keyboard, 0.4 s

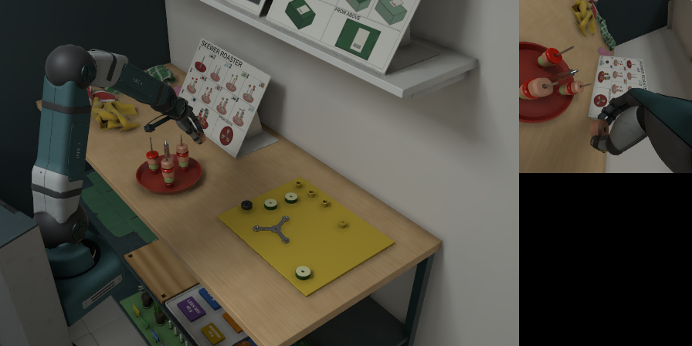R -183 893 1473, 47 88 5, -10 0 100, 28, tips 15 24 124, 24 67 125, 7 68 125. Base. Camera 1081, 0 57 82, 100 0 0

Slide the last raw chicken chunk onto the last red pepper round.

> a88 r2 w36 q10 x15
